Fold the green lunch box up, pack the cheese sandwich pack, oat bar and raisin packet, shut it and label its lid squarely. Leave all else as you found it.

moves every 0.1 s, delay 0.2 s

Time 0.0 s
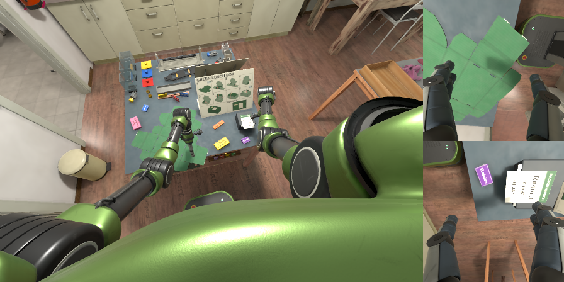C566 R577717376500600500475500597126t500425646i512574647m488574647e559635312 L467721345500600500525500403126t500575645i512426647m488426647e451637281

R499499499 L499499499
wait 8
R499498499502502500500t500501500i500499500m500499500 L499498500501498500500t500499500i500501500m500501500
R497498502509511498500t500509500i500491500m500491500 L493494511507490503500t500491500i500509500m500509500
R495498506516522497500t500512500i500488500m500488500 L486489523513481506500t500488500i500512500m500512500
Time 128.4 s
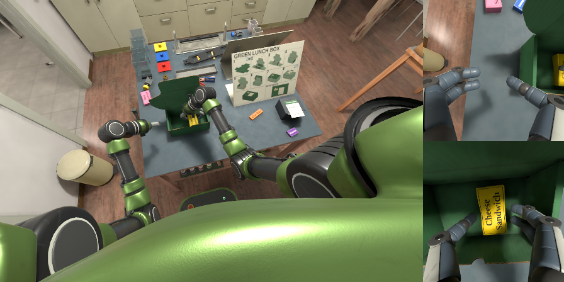C566 R473686373494598520597500526059t500461646i512538646m488538646e534644291 L419671350486585551597501525040t500529630i512472631m488472631e441650241

R501473496
hold
hold
hold
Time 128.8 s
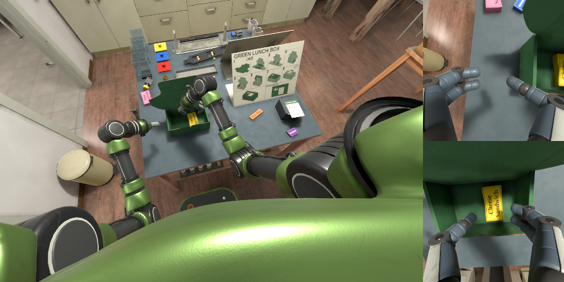C566 R474671372495598520597500526059t500461646i512538646m488538646e533644293 L419671350486585551597501525040t500529630i512472631m488472631e441650241

hold
R527501499498508500500t500504500i500496500m500496500
R554503499497517500500t500505500i500495500m500495500
R577505499495524500500
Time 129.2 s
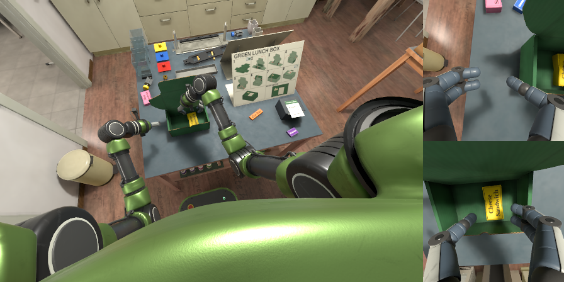C566 R474670372495598520597500526059t500461646i512538646m488537646e533643293 L419671350486585551597501525040t500529630i512472631m488472631e441650241

R586505498495527500500i500498500m500498500
R589505501495528501500i500498500m500499500
R589505504495529501500t500503499m500499500
R588505508494530501500t500501500i500499500
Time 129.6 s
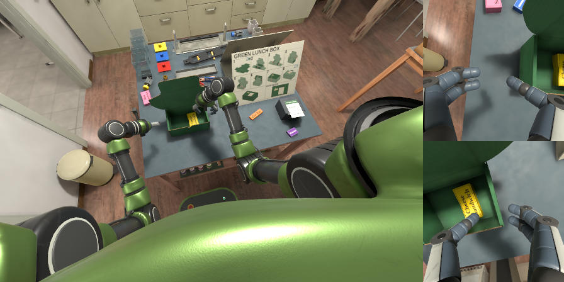C566 R496671372498599516600501502050t500466646i512533646m488533646e540646288 L418671350486585551597501524040t500529630i512472631m488472631e440650241

R587504512494531501500
R587504516494531501500
R587504519495531501500
R587504521495531501500
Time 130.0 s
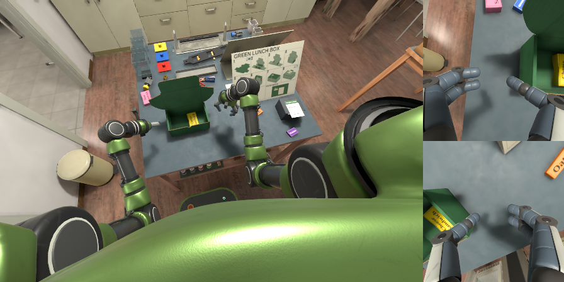C566 R523673374501600510595502470048t500467646i512532646m488533646e547648283 L418671350486585551597501524040t500529630i512472631m488472631e440650241

R586503522496531501500
R579503520496529501500
R570502518496526501500
R555502513497520501500
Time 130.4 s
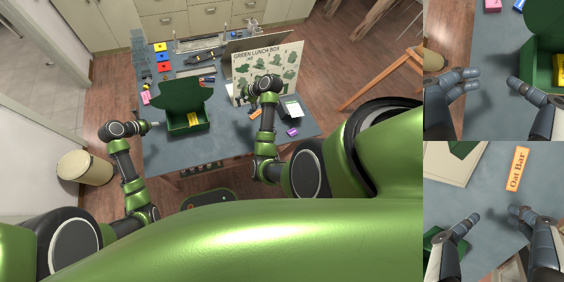C566 R546674380501600504583502444048t500467646i512532646m488533646e553647286 L418671350486585551597501524040t500529630i512472631m488472631e440650241

R540503509498515501500
R523512505
R511523502
R504533500
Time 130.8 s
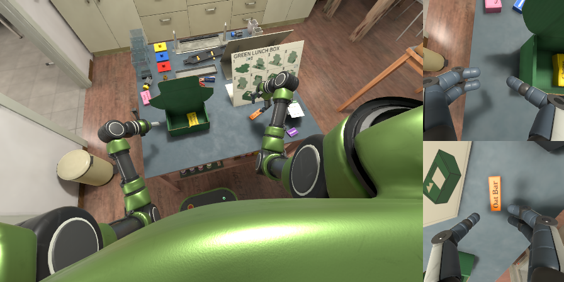C566 R567675385499600500566500424048t500467646i512532646m488533646e558645291 L418671350486585551597501525040t500529630i512472631m488472631e440650240

R501536499
R500527499
hold
hold
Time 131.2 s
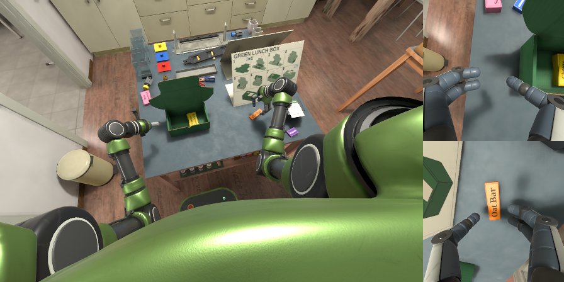C566 R568684385499600500564500423048t500467646i512532646m488533646e558646290 L418671350486585551597501525040t500529630i512472631m488472631e440650241

hold
hold
hold
R501510501500501500500
R502520502
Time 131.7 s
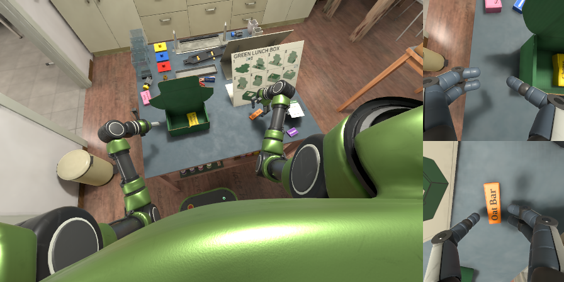C566 R568688385499600500564500423048t500467646i512532646m488533646e558646289 L418671350486585551597501525040t500529630i512472631m488472631e440650241

R503528502
R502528501
R501520500
hold
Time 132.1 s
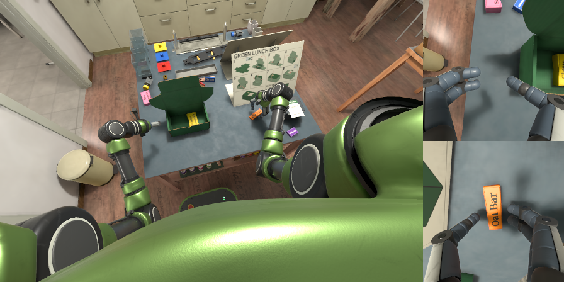C566 R569694386499600500563500423048t500467646i512532646m488533646e558646290 L418671350486585551597501525040t500529630i512472631m488472631e440650241

hold
hold
hold
Rt500505500i500495500m500495500
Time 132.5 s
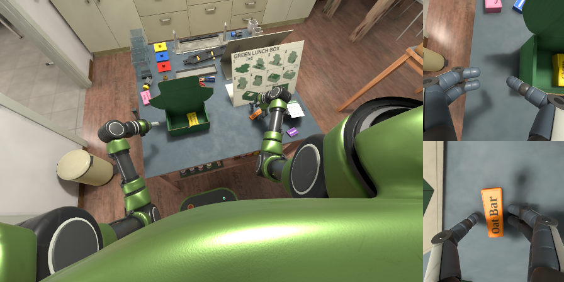C566 R569698386499600500563500423048t500467646i512532646m488533646e558646289 L418671350486585551597501525040t500529630i512472631m488472631e440650241

hold
Rt500505500m500495500
Rt500505500i500495500m500495500
Rt500505500i500495500m500495500
Rt500505500i500495500m500496500
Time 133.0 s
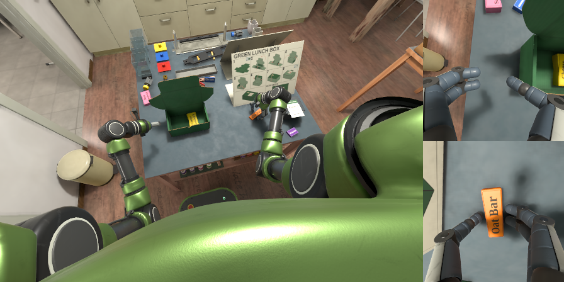C566 R569698386499600500563500423039t500472646i512528646m488528646e558646289 L418671350486585551597501525040t500529630i512472631m488472631e440650241

Rt500505500i500495500m500496500
Rt500505500i500495500m500496500
Rt500501500i500499500m500495500
Rt500503499i500499500m500499500
Rt500507498i500496499m500497499
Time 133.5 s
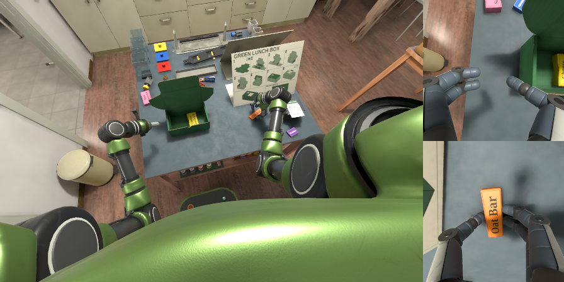C566 R569697386499600500563500423028t500477646i512522647m488523647e558646289 L418671350486585551597501525040t500529630i512472631m488472631e440650241

Rt500508497i500495498m500496498
Ri500494498m500495498
Rt500507498
Rm500494499
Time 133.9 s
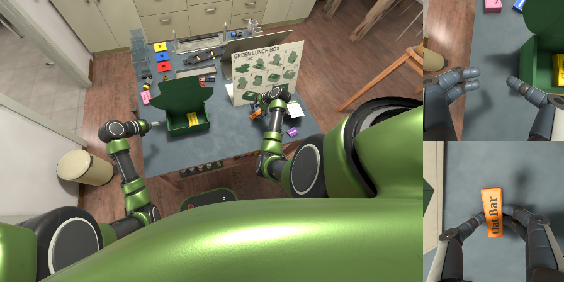C566 R569697386499600500563500423026t500479645i512522647m488522647e558646289 L418671350486585551597501525040t500529630i512472631m488472631e440650241

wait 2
R500487499 L486496485501495500500
R497474499 L472493472502491501500
R487463497500499500500 L460490460502487501500
R474460494500498500500 L458489455503485502500
